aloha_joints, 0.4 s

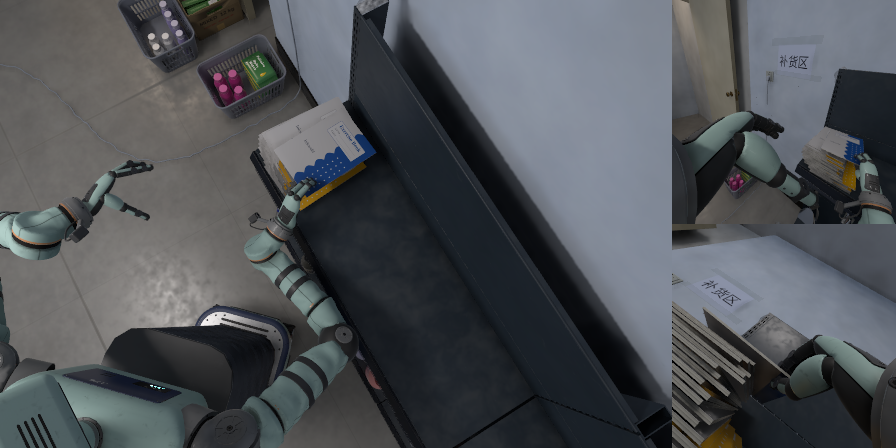R joints 46 38 -65 93 -19 -107 135, 589 -216 99, 87 -40 -30, 27 -13 96, 0, tips 13 34 104, 18 45 105, 5 45 105. L joints 57 52 -26 133 77 -95 135, 439 72 282, 25 -75 -62, -97 -24 -10, 81, tips 13 10 103, 18 -89 104, 3 -89 105. Torso joints 397. Camera 296 -357 1182, 19 5 -98, 26 -97 0
[0.992, 0.905, -0.453, 2.328, 1.345, -1.657, 2.354, 1.00, 0.013, 0.010, 0.103, 0.018, -0.089, 0.104, 0.003, -0.089, 0.105, 0.799, 0.671, -1.134, 1.627, -0.328, -1.872, 2.348, 0.00, 0.013, 0.034, 0.104, 0.018, 0.045, 0.105, 0.005, 0.045, 0.105, 0.397]

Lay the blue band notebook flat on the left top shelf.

[0.993, 0.905, -0.453, 2.330, 1.346, -1.659, 2.356, 1.00, 0.013, 0.010, 0.103, 0.018, -0.089, 0.104, 0.003, -0.089, 0.105, 0.818, 0.785, -1.103, 1.797, -0.318, -1.936, 2.297, 0.00, 0.017, 0.062, 0.088, 0.016, 0.025, 0.094, 0.004, 0.034, 0.099, 0.397]
